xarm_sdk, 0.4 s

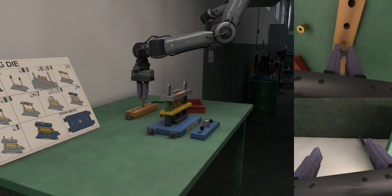R 245 -306 1067, 0 0 -100, 0 100 0, 94. L 506 367 930, -1 -1 -100, 98 -20 -1, 16. Base. Camera 139 1605 1160, 27 -95 -18, -96 -27 0
right.set_servo_cartesian([244.8, -306.1, 1066.7, -180.0, 0.0, 180.0])
right.set_gripper_position(850)
left.set_servo_cartesian([505.8, 366.6, 930.3, -179.6, 0.5, 78.2])
left.set_gripper_position(142)
base.move(0.0, 0.0, 0.0)

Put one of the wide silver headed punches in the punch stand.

right.set_servo_cartesian([244.9, -306.2, 1066.8, -180.0, 0.0, 180.0])
left.set_servo_cartesian([505.8, 366.5, 930.5, -179.6, 0.5, 78.2])
left.set_gripper_position(259)
base.move(0.0, 0.1, 0.0)
